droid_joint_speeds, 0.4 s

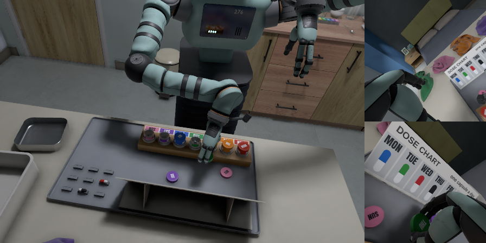R joints 71 29 -67 93 76 -124 146, 535 -65 77, 0 0 -100, 86 -52 0, 34, tips 13 17 104, 18 62 105, 3 64 105. L joints 122 65 -80 113 118 -99 107, 474 108 391, 0 0 -100, -100 0 0, 81, tips 13 10 103, 18 -89 104, 3 -90 105. Torso joints 246. Base. Camera 1042 -196 721, -71 5 -70, 0 100 7

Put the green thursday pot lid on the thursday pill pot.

[-0.14, 0.43, 0.05, 0.76, -0.08, 0.18, -0.45, 0.77, 0.000, 0.000, 0.000, 0.000, 0.000, 0.000, 0.000, 0.000, 0.000, 0.00, 0.00, 0.00, 0.00, 0.00, 0.00, 0.00, 0.00, 0.000, 0.000, 0.000, 0.000, 0.000, 0.000, 0.000, 0.000, 0.000, 0.000, 0.000, 0.000, 0.000]
